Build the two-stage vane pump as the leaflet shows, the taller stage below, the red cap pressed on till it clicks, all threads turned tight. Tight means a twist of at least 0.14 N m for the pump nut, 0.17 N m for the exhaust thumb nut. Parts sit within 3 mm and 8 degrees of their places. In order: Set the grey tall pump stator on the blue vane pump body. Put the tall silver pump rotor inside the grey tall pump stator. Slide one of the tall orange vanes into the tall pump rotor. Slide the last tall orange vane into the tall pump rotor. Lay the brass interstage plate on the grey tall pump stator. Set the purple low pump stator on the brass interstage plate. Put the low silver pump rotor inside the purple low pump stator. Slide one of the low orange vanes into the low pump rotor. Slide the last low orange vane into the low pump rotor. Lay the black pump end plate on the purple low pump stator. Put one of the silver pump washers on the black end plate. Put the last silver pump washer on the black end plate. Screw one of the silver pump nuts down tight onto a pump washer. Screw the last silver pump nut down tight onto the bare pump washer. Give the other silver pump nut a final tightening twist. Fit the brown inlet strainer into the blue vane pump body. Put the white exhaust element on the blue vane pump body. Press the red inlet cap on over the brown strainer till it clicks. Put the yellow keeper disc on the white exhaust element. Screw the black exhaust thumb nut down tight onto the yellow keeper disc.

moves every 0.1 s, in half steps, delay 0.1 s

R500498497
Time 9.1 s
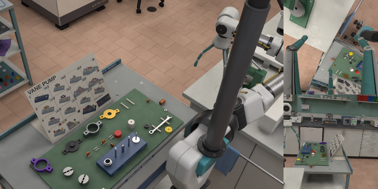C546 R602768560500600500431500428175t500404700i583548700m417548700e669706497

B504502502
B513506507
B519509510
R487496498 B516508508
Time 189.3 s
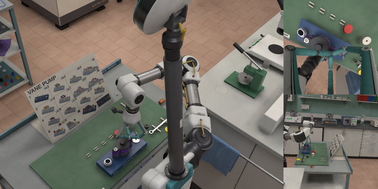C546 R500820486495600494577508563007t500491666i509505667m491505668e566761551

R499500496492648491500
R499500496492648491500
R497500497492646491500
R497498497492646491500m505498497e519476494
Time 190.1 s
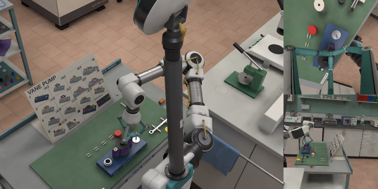C546 R500820485494600494558498419007t500492666i509505667m491505668e570753548

R500498497491648489500
R500498497491648489500e519474492
R500500497492638491500i497498498m504498497
R500500497495600494500t500501500i499499500m501499500
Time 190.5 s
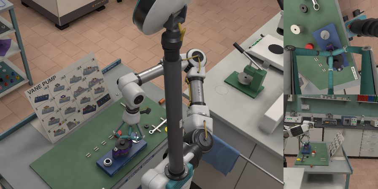C546 R500820486494600494480493402007t500492666i509505668m491505668e572748547

R500500497497558497500t500499500i500501500m499500500
R500500497499524498500t500498500i501501500m499501500
Rt500497500i502501500m498501500
Rt500497500i503501500m497502500
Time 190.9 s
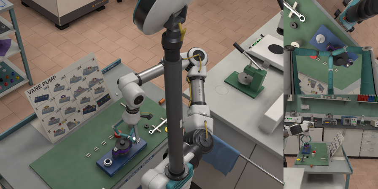C546 R500820486494600494448492415009t500490666i510506668m490505668e573745546

Rt500497500
Rt500498501
R500496497500492500500t500498501
R500494497503454503500
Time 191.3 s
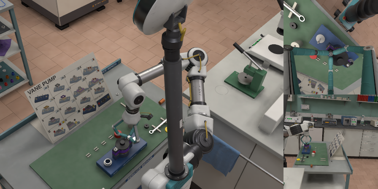C546 R500820486494600494448492415015t500487666i512507668m488507668e573745546

R500490497505412506500t500499501e500520506
R500492497506378508500e497526508
R500494497509362508500e498528513
R500496497508356509500
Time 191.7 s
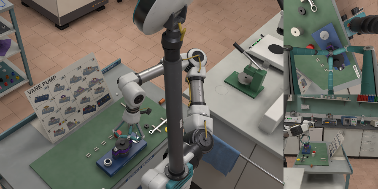C546 R500819486494600493493493400016t500486667i512507668m488507668e572747546

R500498497509354511500
R500498497509354511500e498532510
R500498497509354511500
R499498496511354509500
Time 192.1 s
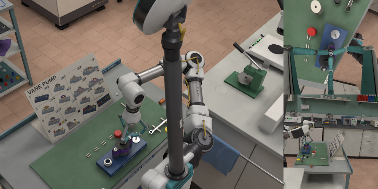C546 R500819486494600493568499426016t500486667i512507668m488507668e570752548

R499498496509354508500e495530510
R500498497509354508500
R500498497508354509500
R500498497508354509500e497534508
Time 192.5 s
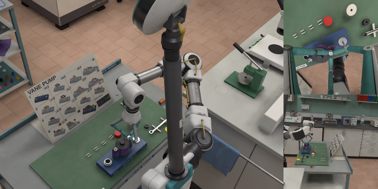C546 R500819486495600494600505499016t500486667i512507668m488507668e568756549

R500498497508354509500
R500498497509354511500
R500498497509354511500e501530507
R500498497508354509500
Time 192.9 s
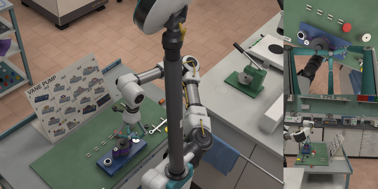C546 R500819485494600494569509572016t500486667i512507668m488507668e566761550

R500498497508352509500
R499498496508352509500e497530505
R500498497509354511500
R500498497509354511500
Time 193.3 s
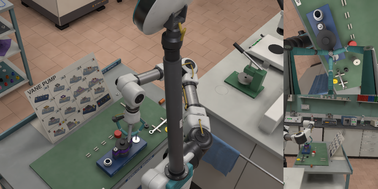C546 R500819486494600493494506600016t500486667i512507668m488507668e565766551

R500498497511354509500e493530504
R500498497509354508500
R499498496509354508500e493528504
R500498497508354509500
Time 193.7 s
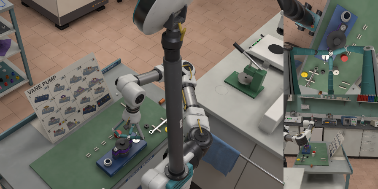C546 R500819486494600494423500564016t500486667i512507668m488507668e562770552

R500498497508360509500
R500498497505398506500
R499498496505442503500
hold
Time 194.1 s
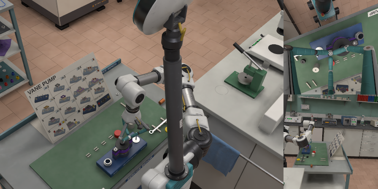C546 R500819486494600493400494500016t500486667i512507668m488507668e561774552

hold
R500498497500498500500
hold
hold
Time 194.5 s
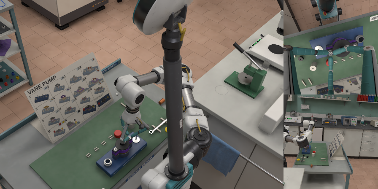C546 R500819486494600494400494494016t500486667i512507668m488507668e560775552

hold
R500502497
R500506497t500503500i497499500m503499500e514500501
Rt500505500i495498500m505498500e515500503
Rt500505500i495497500m504497500
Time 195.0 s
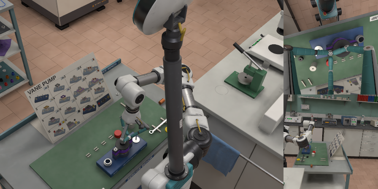C546 R500820486494600494400494494015t500486667i512507668m488507668e560775552

Rt500505500i496497500m504497500
Rt500501500i498499499m502499499
Rt500502498i496497497m504497497
R500500497500508500500t500502498i495497496m505497496
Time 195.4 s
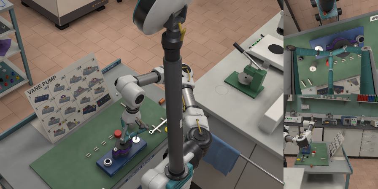C546 R500820486494600494400494494007t500491668i509505669m491505669e561774552

R500500497497546497500
R500500497495588494500
R500500497494622492500
R500500497492638491500e521478500
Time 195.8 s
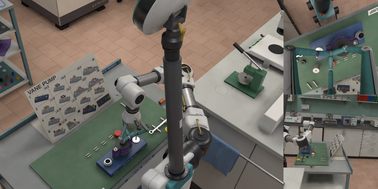C546 R500820486494600494401495514007t500491667i509505668m491505667e561774552

R502498496492644491500
R502498496492646491500
R502498496492646491500e523476499
R502498496492646491500
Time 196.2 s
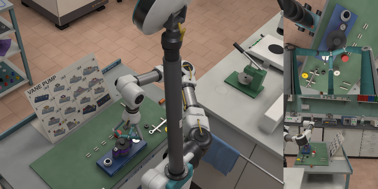C546 R500820486494600494439502580007t500491667i509505668m491505667e563770552

R499500496492646491500
R499500496492646491500e519476497
R499500496492646491500
R499498496492648491500
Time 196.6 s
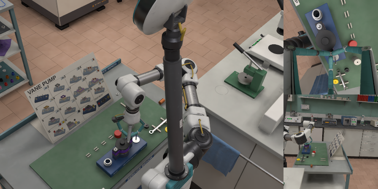C546 R500820486495600493516507598007t500491667i509505667m491505667e565766551

R499498496492648491500m505497498e520474496
R499498496492646491500t500503498
R499500496492646491500
R499500496492646491500
